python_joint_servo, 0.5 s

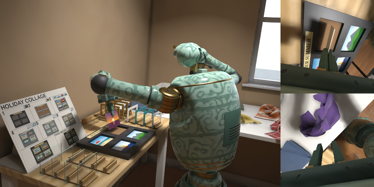R joints 134 89 -79 133 -130 160 -91, 321 -371 236, -1 0 -100, -96 29 1, 26. L joints 122 45 -107 95 -103 118 -63, 496 242 113, -35 -4 -94, -89 -32 34, 1. Torso joints 183. Base. Camera -608 1219 605, 65 -72 -24, -73 -68 6
right.servo_j([2.338, 1.546, -1.372, 2.326, -2.274, 2.793, -1.596])
right.gripper.move(0.026)
left.servo_j([2.122, 0.786, -1.862, 1.653, -1.790, 2.052, -1.105])
left.gripper.move(0.001)
torso.move(0.183)
base.move(0.000, 0.000, 0.000)

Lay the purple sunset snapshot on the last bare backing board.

right.servo_j([2.338, 1.547, -1.372, 2.326, -2.274, 2.792, -1.595])
left.servo_j([2.080, 0.781, -1.828, 1.732, -1.739, 2.046, -1.016])
left.gripper.move(0.000)
base.move(0.000, 0.000, -0.001)
